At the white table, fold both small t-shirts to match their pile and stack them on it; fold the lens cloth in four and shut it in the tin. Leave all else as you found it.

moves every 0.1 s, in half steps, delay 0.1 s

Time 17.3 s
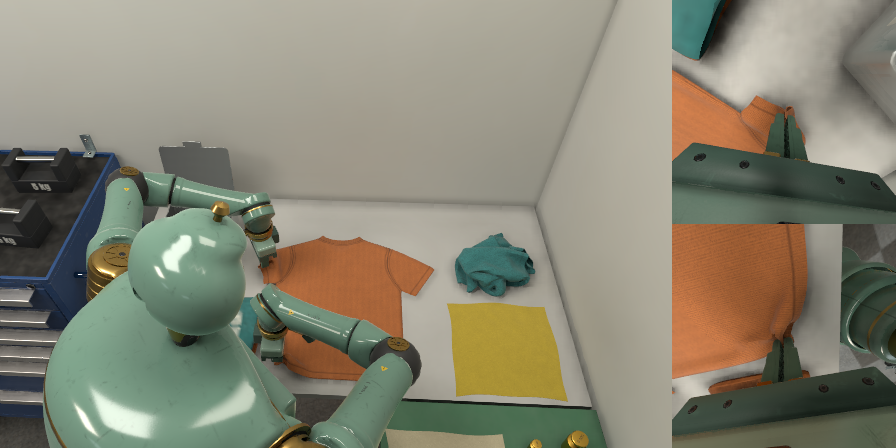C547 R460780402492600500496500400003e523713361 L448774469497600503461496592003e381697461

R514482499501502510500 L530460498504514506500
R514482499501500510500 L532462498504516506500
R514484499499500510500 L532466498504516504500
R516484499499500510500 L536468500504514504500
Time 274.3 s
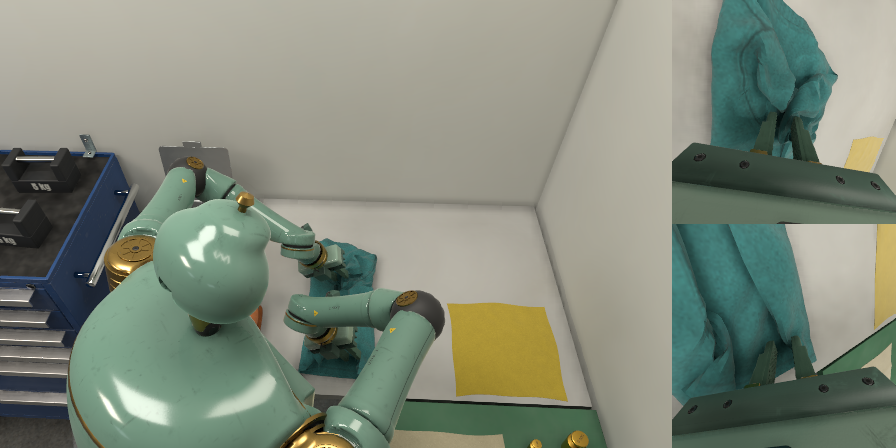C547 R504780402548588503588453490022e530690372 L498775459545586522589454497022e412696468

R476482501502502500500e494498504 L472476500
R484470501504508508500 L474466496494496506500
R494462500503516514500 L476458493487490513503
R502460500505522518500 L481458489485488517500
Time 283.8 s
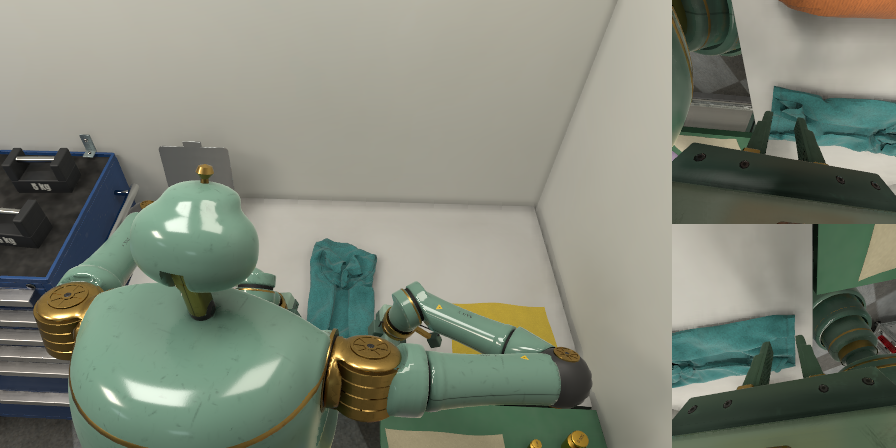C547 R516768393467594502495500400033e584695345 L473766398533594495517500599032e395708440

R488546499 L508548492
R488534499 L510536497
R492518500 L508518498
R496506500
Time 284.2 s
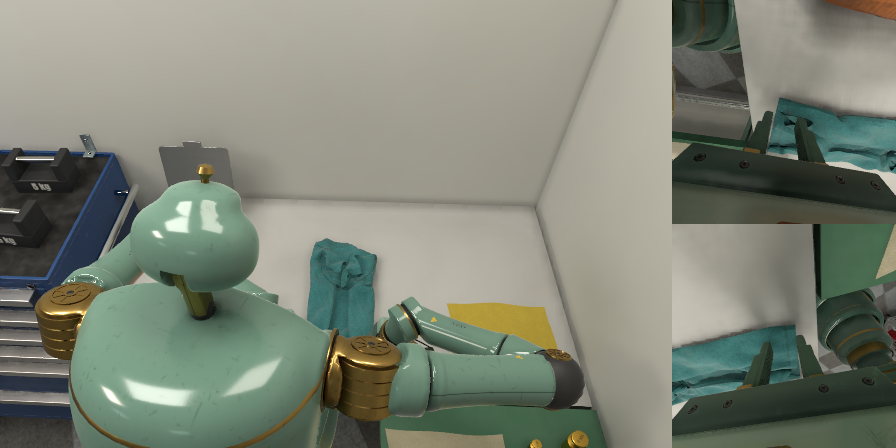C547 R513777393466594502492500400033e583699347 L475776396534594495515500599032e396714437

hold
hold
L498500500
R500500500 L496502502
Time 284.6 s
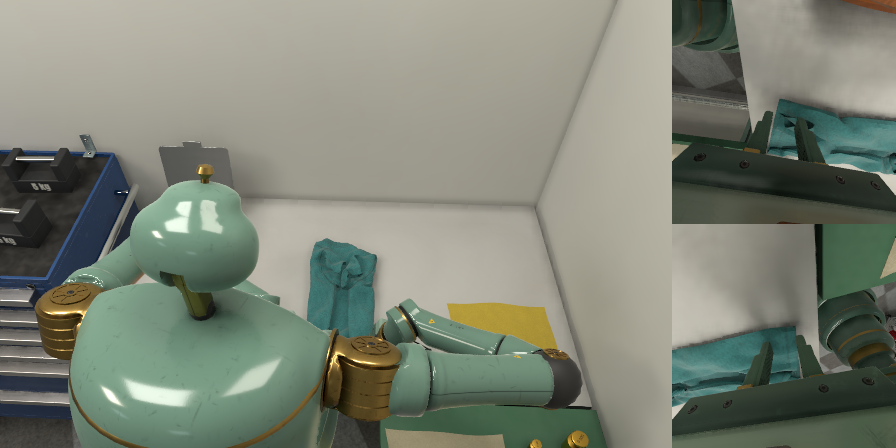C547 R513777393466594503492500400033e583699348 L475776396534594495515500599032e396714437

R498502500 L494504504
R498504500 L494504506
R498504500 L494504506
R498504500 L496504504
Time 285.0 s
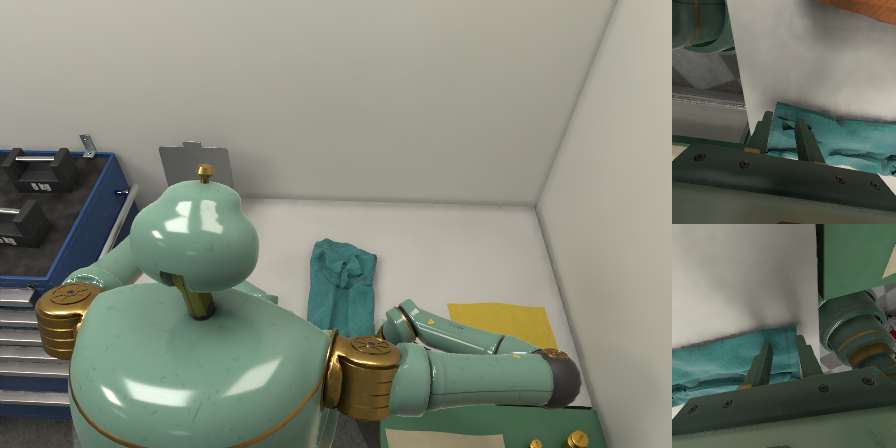C547 R513778393466594503492500400033e583700348 L474777397534594495515500599032e395714437

R498504500 L500504500
R498504500 L502504500
R498504498 L502504498
R498504498 L500504498
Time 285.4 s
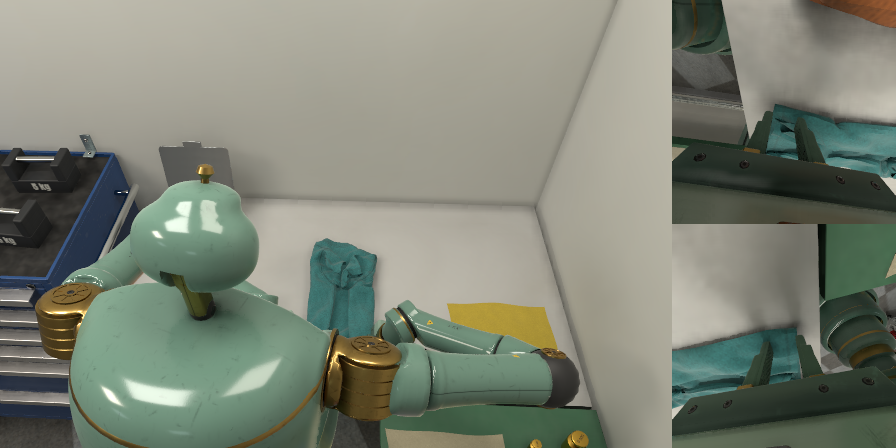C547 R512779393466594503492500400033e583701348 L474778398534594495515500599032e395715437

R498504500 L500504498
R498504500 L500506500
R498504500 L502506500
R498504500 L502504500
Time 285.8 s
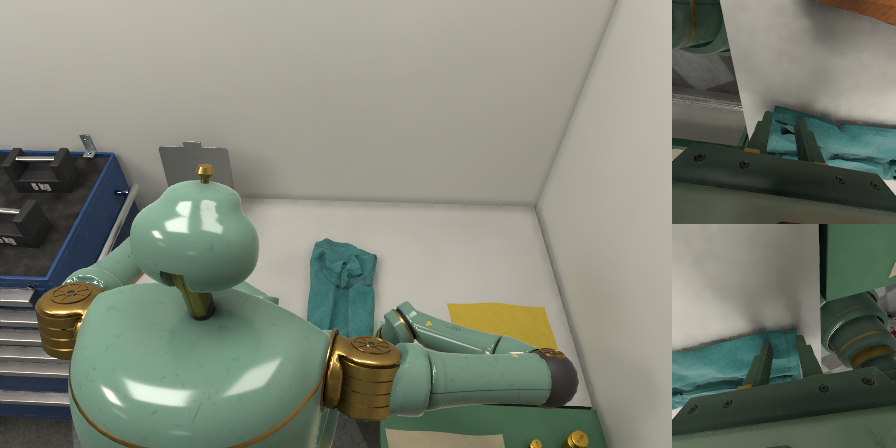C547 R512780393466594503492500400033e583701349 L475779397534594495515500599032e395715437

R498504500 L502504498
hold
R498504500 L500504500
R498504500 L502504500
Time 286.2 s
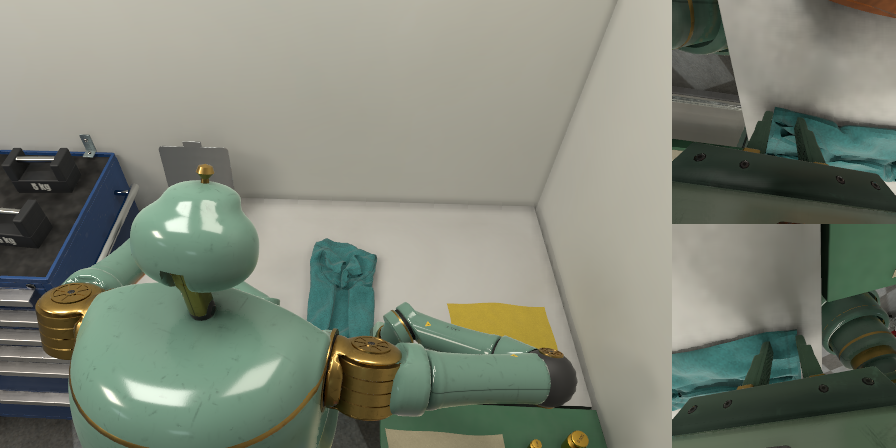C547 R512781393466594503492500400033e583702349 L475780397534594495515500599032e395716436

R498504500500500500495 L502504500500500500497
L502504500
R498502502500500500495 L502504502500500500493
R498502504 L502504502
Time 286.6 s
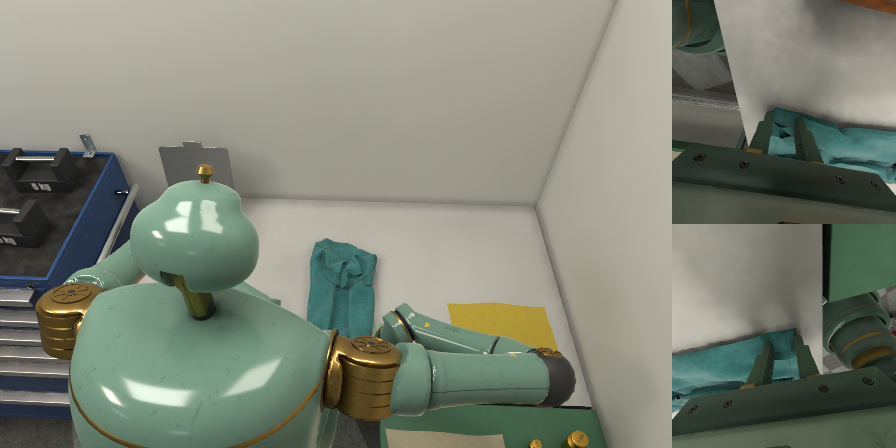C547 R511782393466594502492500400023e582703350 L475781398534594495515500599023e395716436

R500504504500500500495 L502504502500500500496
R500504504 L500504502
R498502504500500500496 L500504502500500500495
R498502504 L502506504
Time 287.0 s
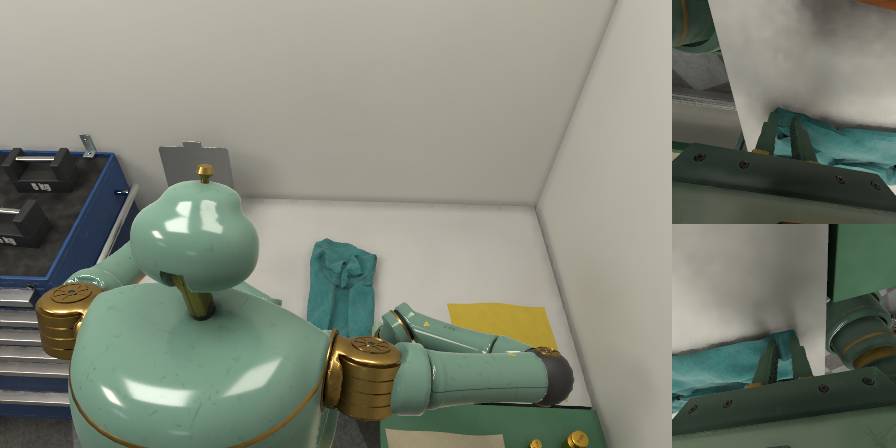C547 R511782394466594502492500400014e582703351 L476782398534594495515500599014e395717436

R500504504500500500496 L502506504500500500496
hold
R500502502500500500497 L500504502500500500497
R500504504 L500504504
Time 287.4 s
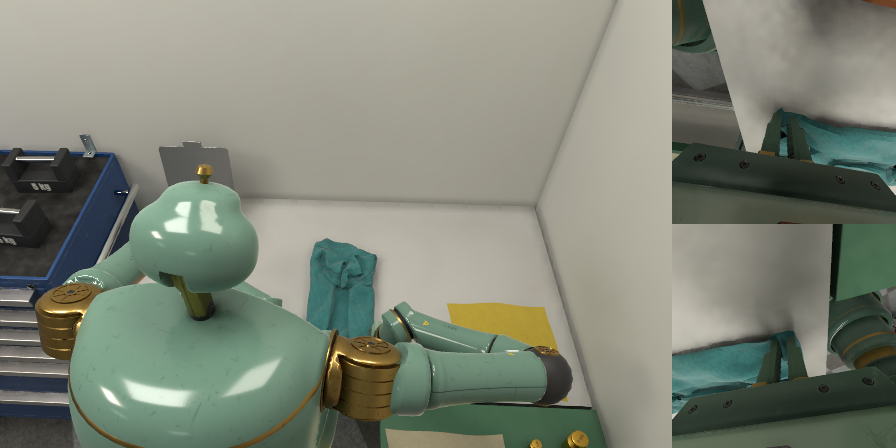C547 R511783395466594502492500400006e582703351 L476782399534594495515500599005e395717436

R500504504 L502504506500498500495
R500504504
R500504504 L500506504500500502500
L500506504
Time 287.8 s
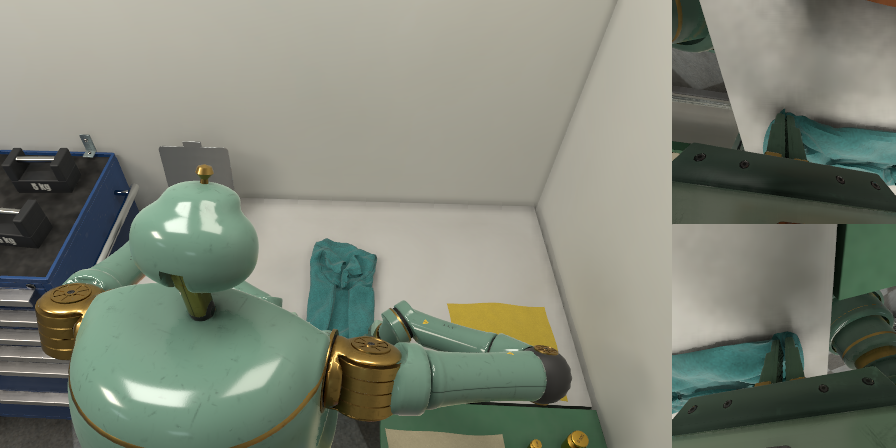C547 R511783396466594502492500400006e582704352 L476782399534594495515500599001e395717436

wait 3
L500504502
hold
hold
R502492504 L500492506
R501480510 L499480512
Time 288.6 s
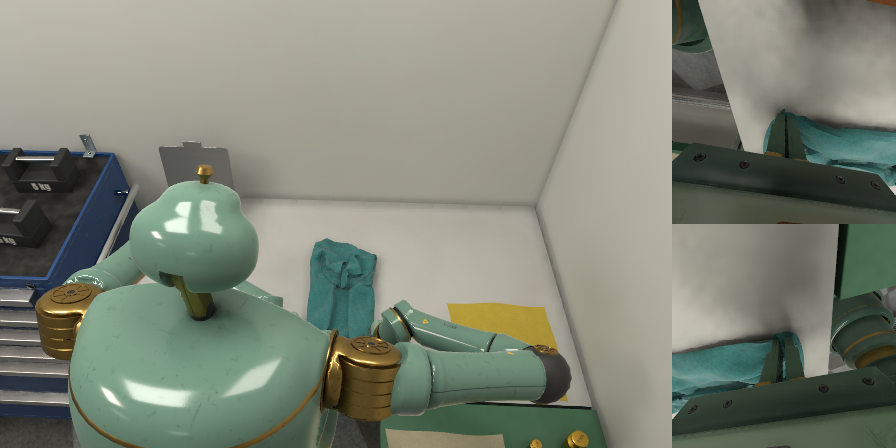C547 R511782396466594502492500400006e582703352 L476782400534594494515500599001e395716436

R501468514 L501468516
R501458518 L501458518
R501456520 L501458522498498500500
R503458522498500500500 L503458524
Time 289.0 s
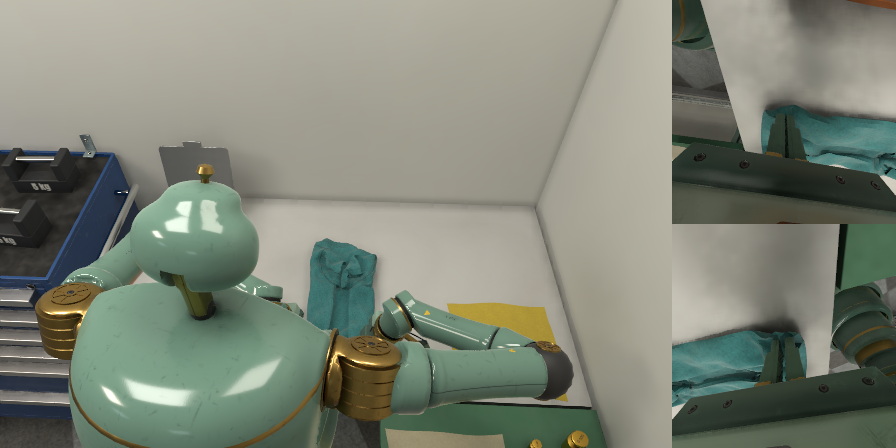C547 R512775399466594503492500400006e582701353 L476774403534594495515500599001e394711439

R502460526 L502460526
R502462528 L502460528
R502462530 L500462530
R502464530498500502500 L500464530498500500500
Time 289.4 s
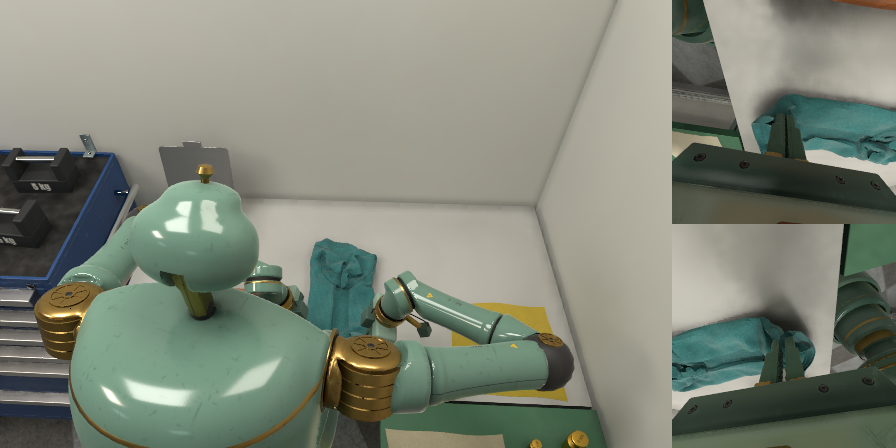C547 R512766405466594502492499400006e582698356 L477766409534594494514501599001e392705441

R502466532 L502468532
R502468534 L502470534
R502474528 L502474530
R501480522 L501480524
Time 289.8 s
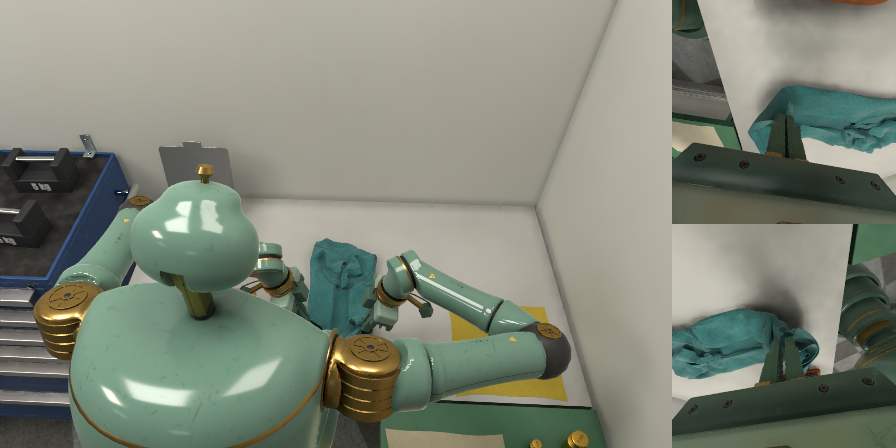C547 R513759412465594501492498400006e581697361 L477759416534594493514502599001e390700442

R501488512 L499488512
L500496504
R500500500
hold
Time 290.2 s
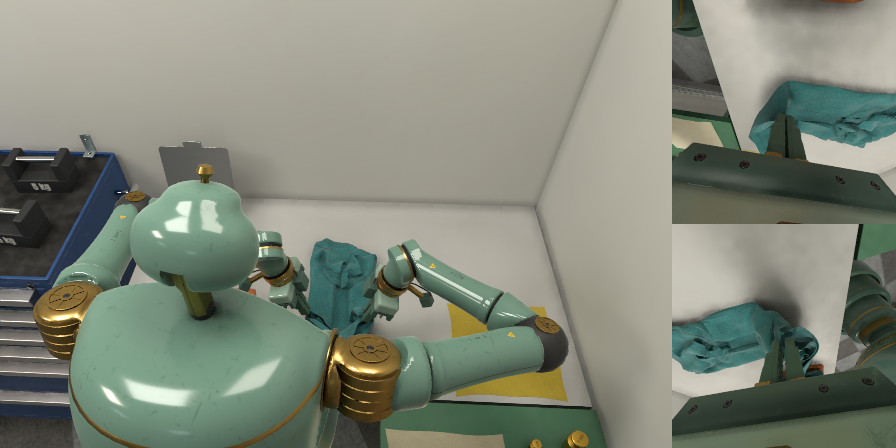C547 R513757415465594501492498400006e581697362 L477757419534594493514502599001e389699443

hold
R500490508498498500500 L500490508498498500500
R501480520 L501480518
R504474538 L502474536498500500500
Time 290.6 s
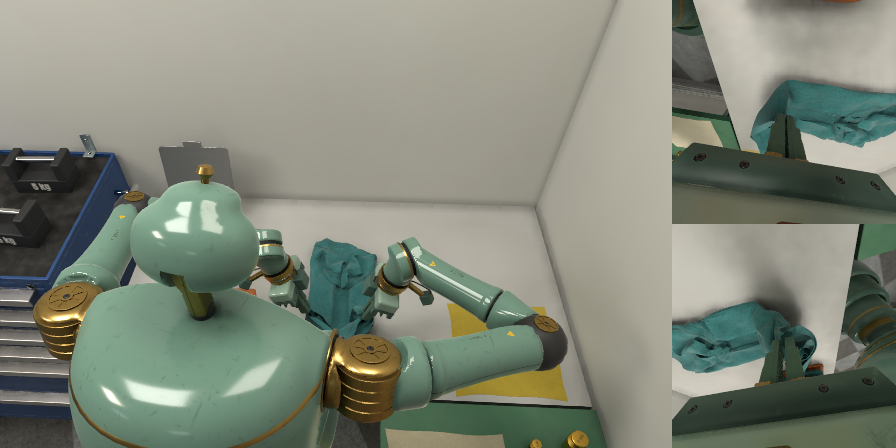C547 R513755417465594500493497400006e581696364 L478755421534594492513503599001e389698443

R509472551498500500500 L501472550
R511472559 L501472558498500500500
R510474561 L500476562
R508482561 L500482562
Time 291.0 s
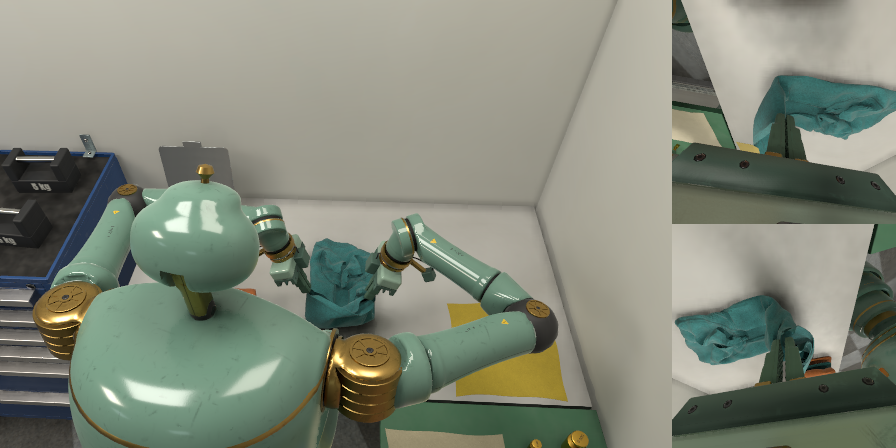C547 R515749429465594499493496400006e578695372 L478749433534594491513505599001e387694444

R510486561498500500500 L500488562500498500500
R510492563 L500494562
R510496565 L502498564498498500500
R508504565 L502504564
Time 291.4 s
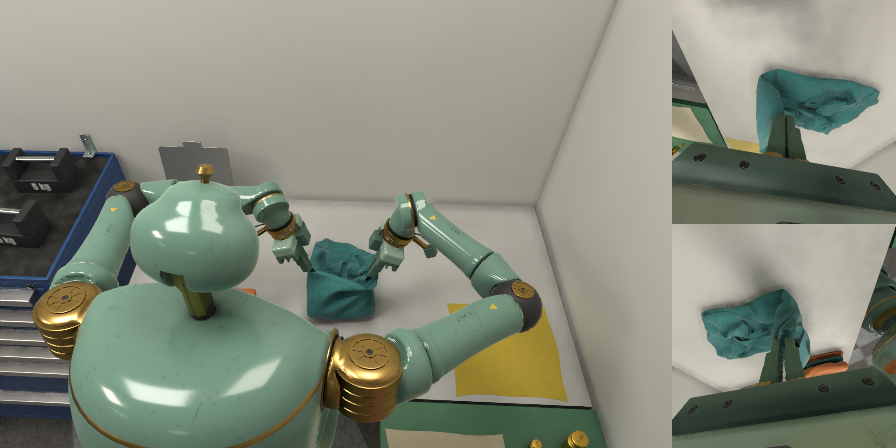C547 R517748443465593497493494400006e573694382 L478747447534593490512506599001e388692444

R506508562500502500500 L502510562
R504516562 L502518560500500500500
R504522562500500500500 L503524558
R505528558500500500500 L503530556498498500500
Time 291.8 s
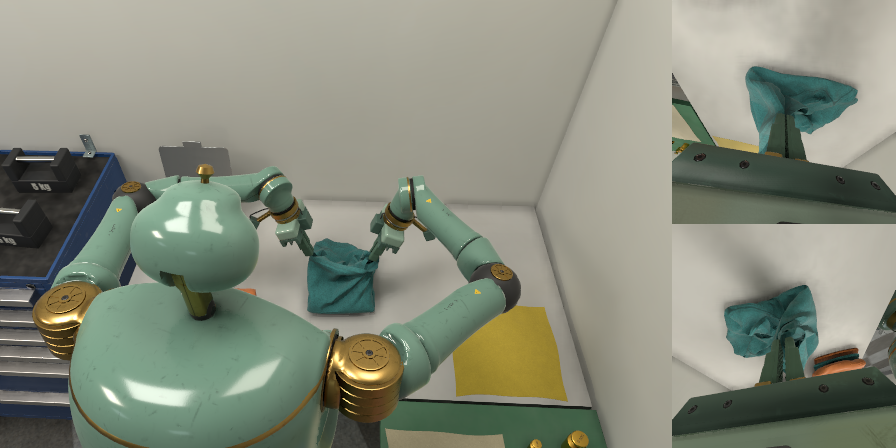C547 R519751456464593496493493401006e565695391 L479751460534593489512507599001e392693444

R505534554 L503536554
R505540550500500500500 L503542548
R503546546 L501546544500498500500
R502552540 L502550538
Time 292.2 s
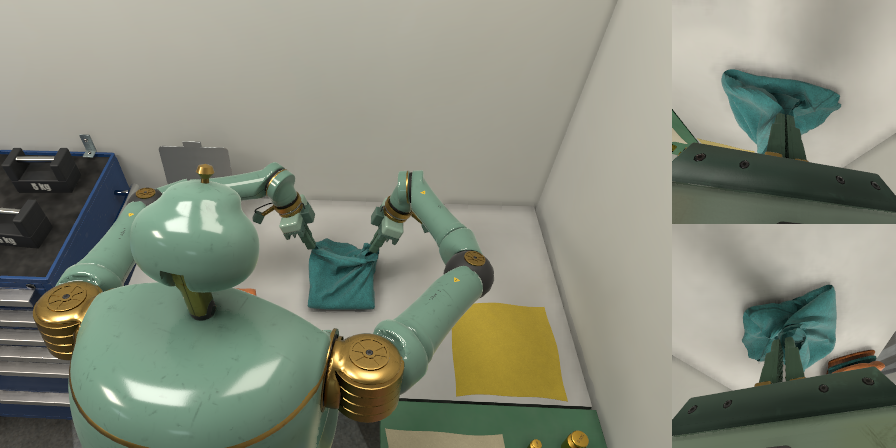C547 R520759468463593495493492401006e555698400 L480759471535593488511508599001e398698442

R502552534500502498500 L502552532500500500500
R503544524 L501544522500500500500
R503532514500500500500 L501530512
R502516506 L500516504
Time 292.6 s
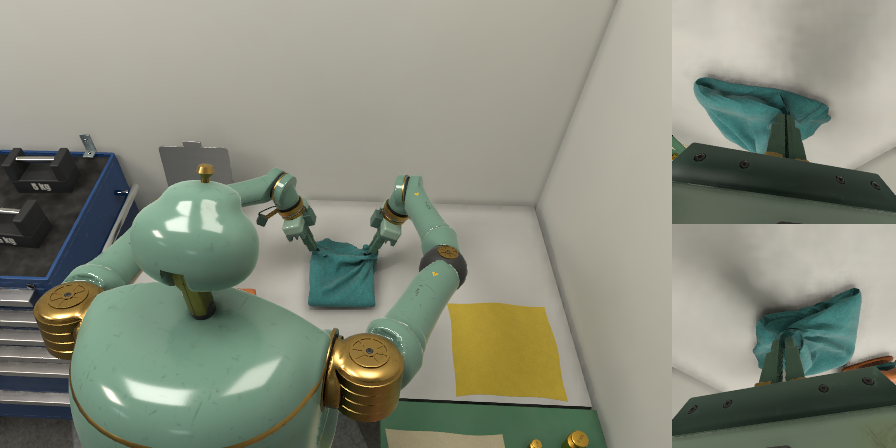C547 R520769473463593494493491401006e546702406 L480769477535593488511509599001e405703440

R500504502
L500500500
hold
hold
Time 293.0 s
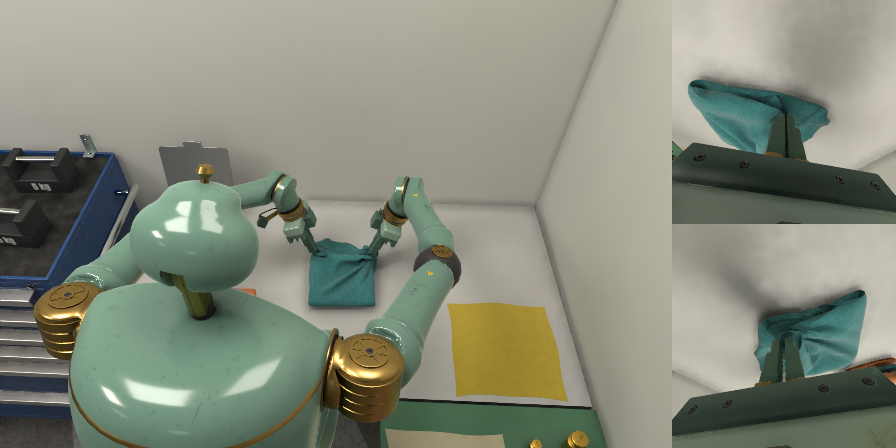C547 R520769473464593494493491401006e545702406 L480769477535593488511509599001e406703440

hold
R498502492 L500500508
R499506484 L501502518
R499510480 L503506518498500500500
R497510480 L503510514
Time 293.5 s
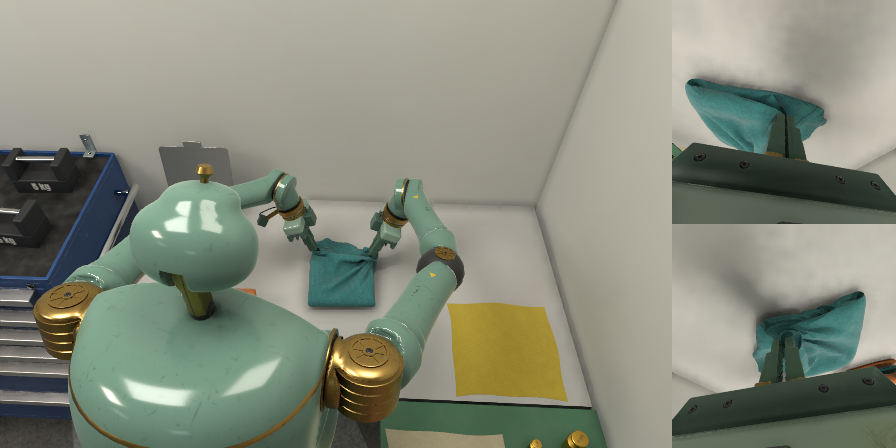C547 R520770471464593494493491401006e548703404 L481770480535593488511509599001e410703439

R495510484 L501516510
R497510490 L502518506
R496506494 L502512504
hold
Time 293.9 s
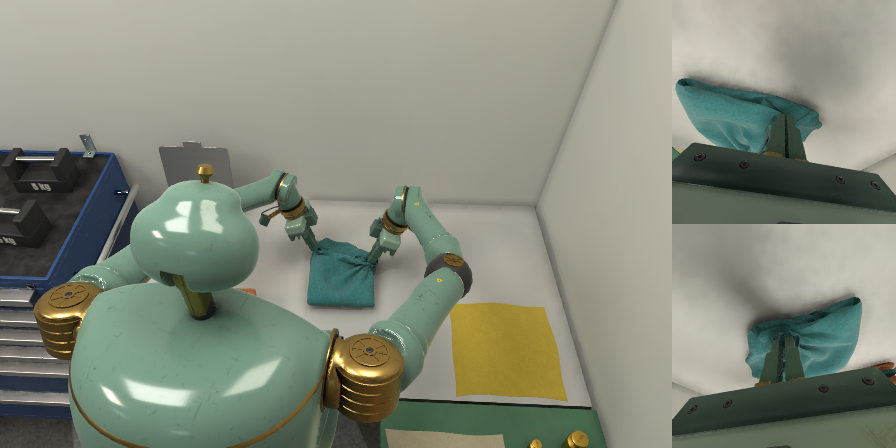C547 R519773469464593494493491401006e550704402 L481773482535593487511509599001e415705436

hold
hold
hold
hold
R500500506
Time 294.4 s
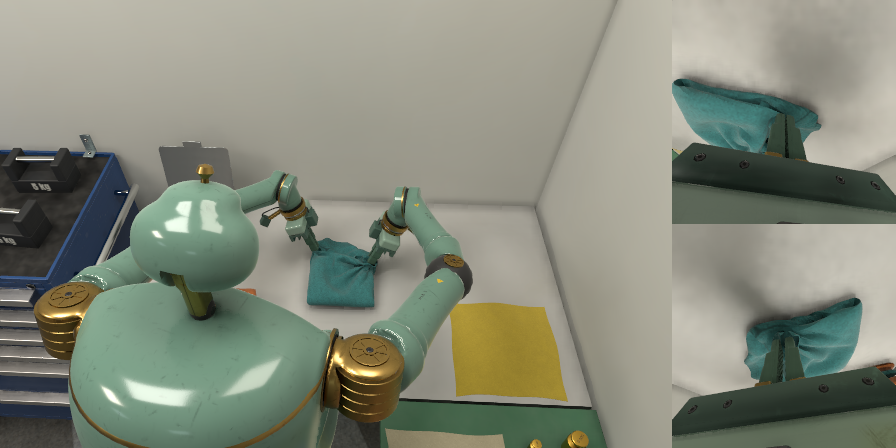C547 R519773468464593494493491401006e550704402 L481773482535593487511509599001e415705436

R501502514
R501502518 L498502498
R501500518500500500507 L498502498500500500515
L500502500500500500510
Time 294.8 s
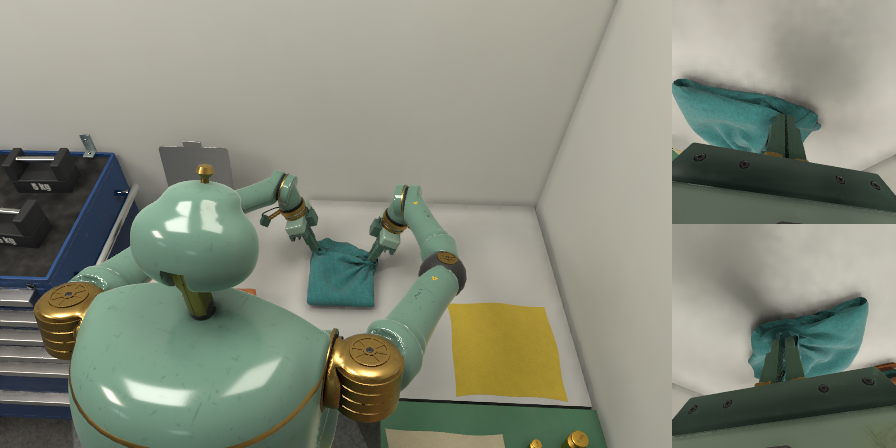C547 R519773472463593494493491401010e545704405 L481774482535593487511509599001e415705436

R500498502 L500500500
R502500500
R500500500500500498511 L500498498500500500511
hold
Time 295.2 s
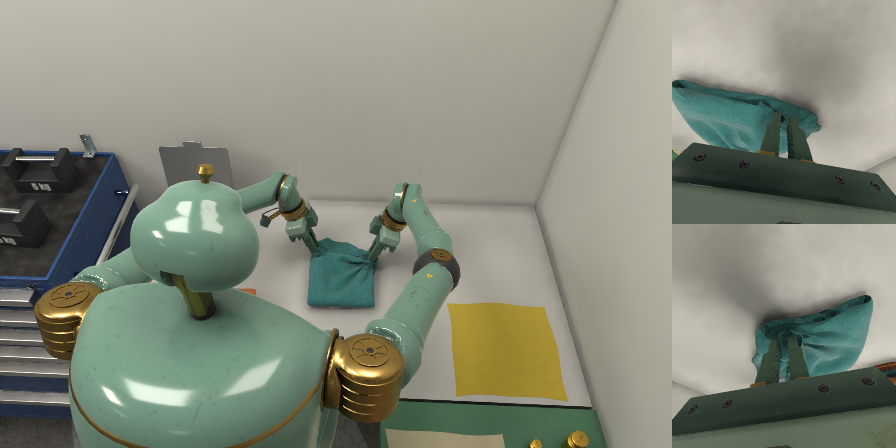C547 R520774472464593494493491401024e545704406 L481774482535593487511509599014e416705436

R500498500
hold
R500498498500502500503
hold
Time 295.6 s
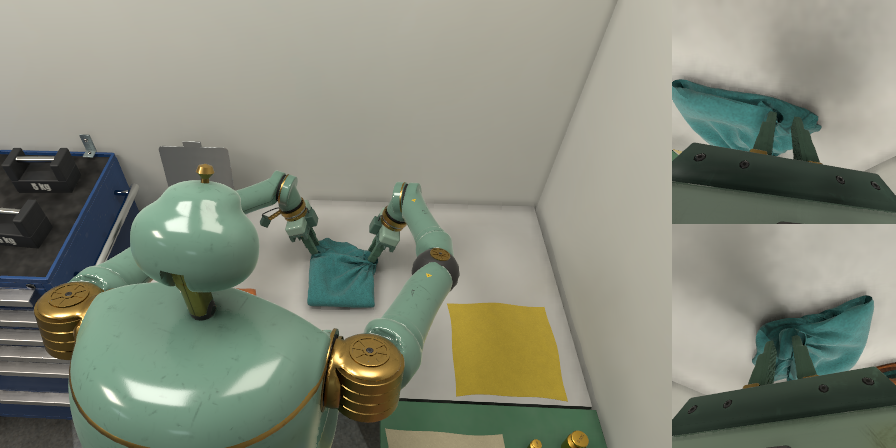C547 R520774473464593494493491401027e545704406 L481774482535593487511509599022e416705436

L500500500500500500503
L500500500500500500503
hold
L498498498
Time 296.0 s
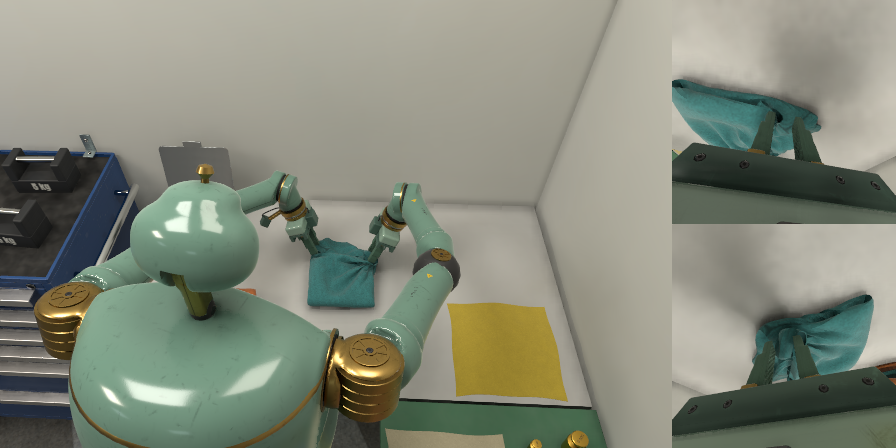C547 R520774472464593494492491401027e545704406 L481774482535593487511509599025e416705436

hold
hold
hold
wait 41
R500498500502500500500 L500498500502500500500
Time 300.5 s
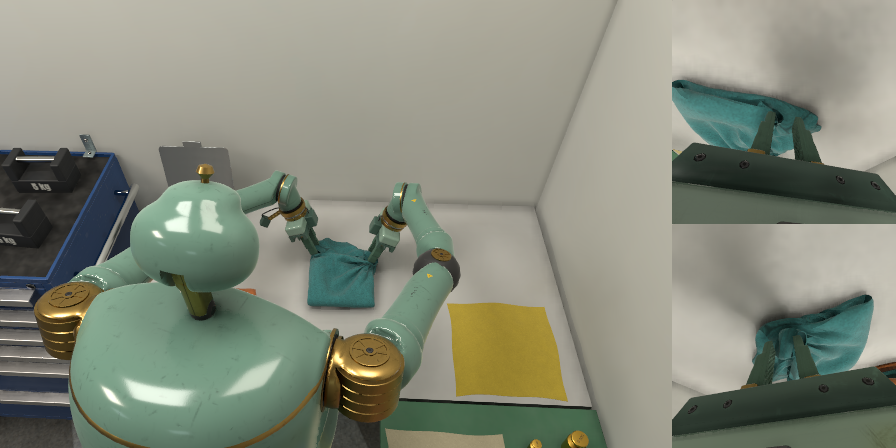C547 R520774472464593494492491401027e545704406 L481774482535593487511509599025e416705436

R502494506506500500500 L498494506506498500500
R505486512510500501500 L495486510512496499500
R507470512512500503500 L496468508512494495500
R506456506512500505500 L494454504510494493503
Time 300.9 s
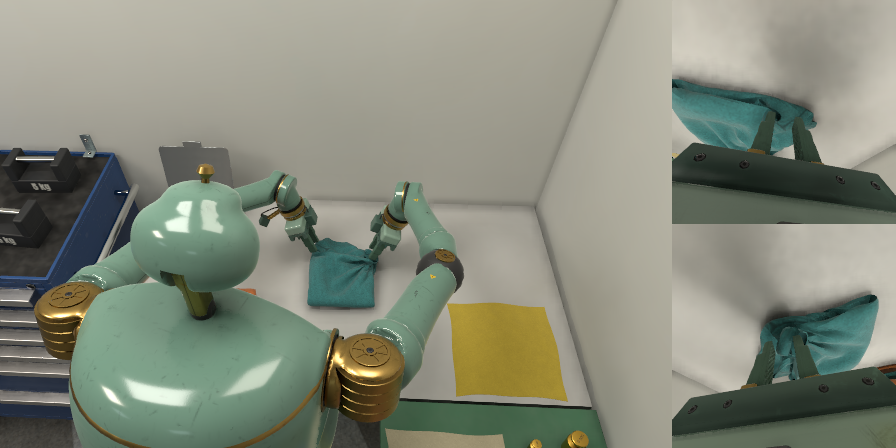C547 R521770475463593500492497400027e548703404 L481771484537593495509502600025e408704439

R504448498508500506500 L496448496506498492500
R501450490502500506504 L499450486502500494506
R495460478 L502458472498500496500
R490474467500500502503 L502470460498500498503
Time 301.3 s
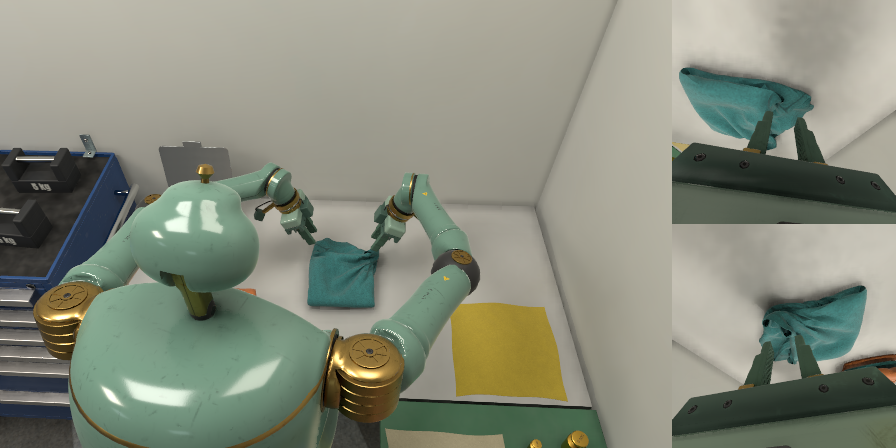C547 R521760473460592503492500400031e555699400 L480761481540591498507499600031e398699442

R486484461 L507480452
R484488459498500500504 L509486448500500500503
R484492459 L511490449
R484496461 L509494450
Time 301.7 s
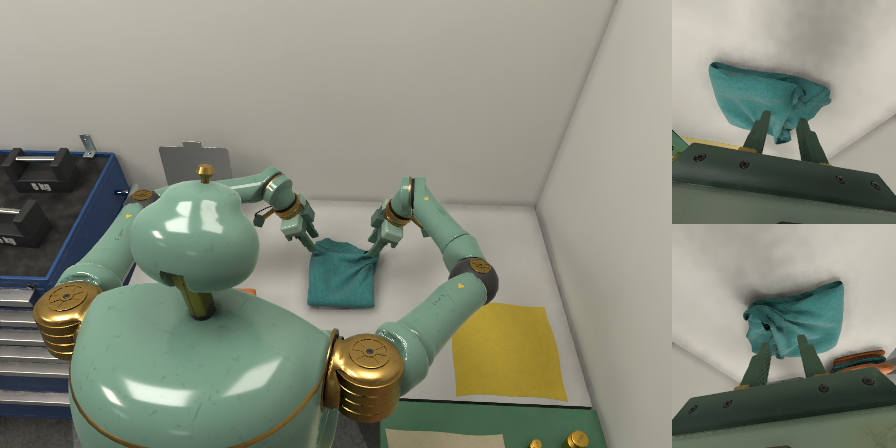C547 R518758465460592503492500400037e562699394 L482758470540591498507499600037e394698443

R488498469 L508496458
R491498479 L506496470
R495498490 L503498486
hold
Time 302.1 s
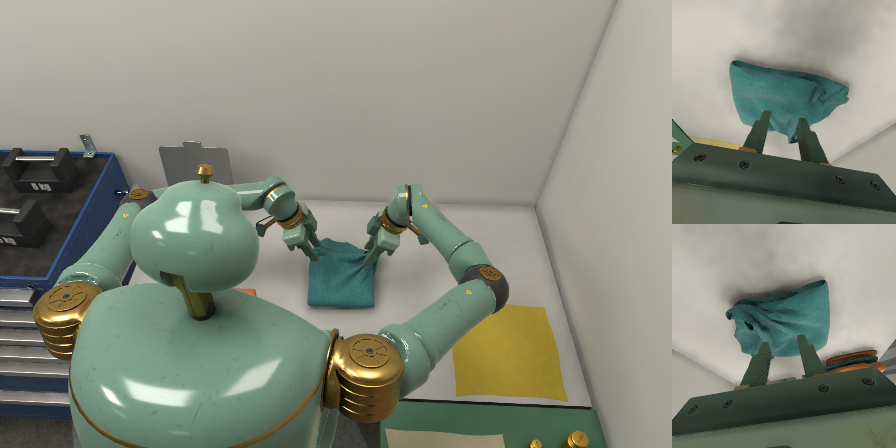C547 R516757460460592503492500400037e564699391 L483757464540592498507499600037e393697443

hold
hold
R501502486500498500500 L497500482500500500503
R504506472500496500503 L494504466500498500500
R506508462500494498500 L493508455500496502500
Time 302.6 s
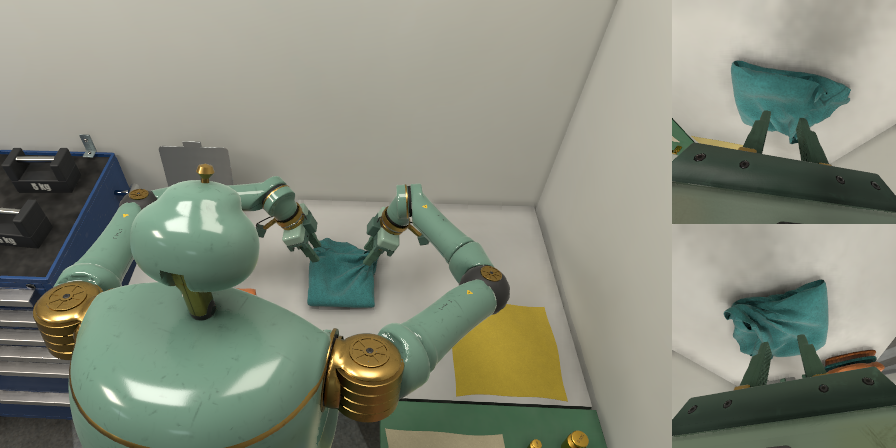C547 R516758458460592502493499400039e566699389 L483758461540592498507500600040e391698443

R504512458500494498500 L491512449498494502500
R504518458500494498500 L491518447498496502500
R504524458500494498500 L491522451500496502500
R504530462500496498500 L493528455500496502503
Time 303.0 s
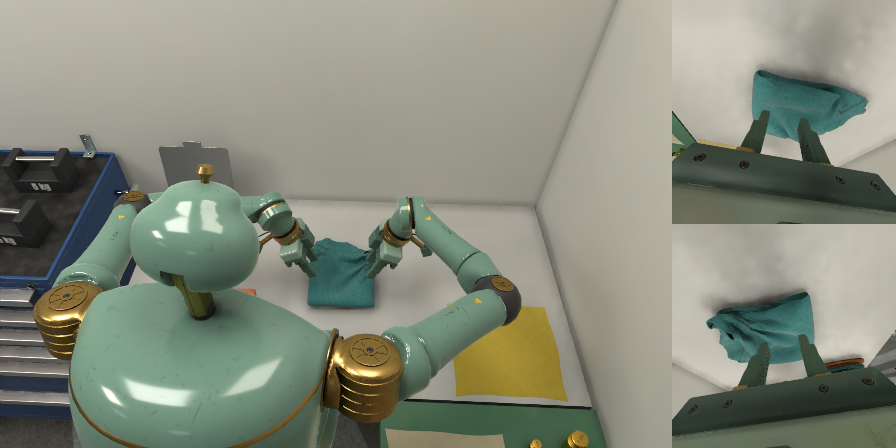C547 R517761450461592501497500400040e570701384 L481761451539592498503500600040e388700442

R502536466500496498500 L495536458
R502542472 L496542468500498502500
R499548478 L495548476
R499546486 L499544484
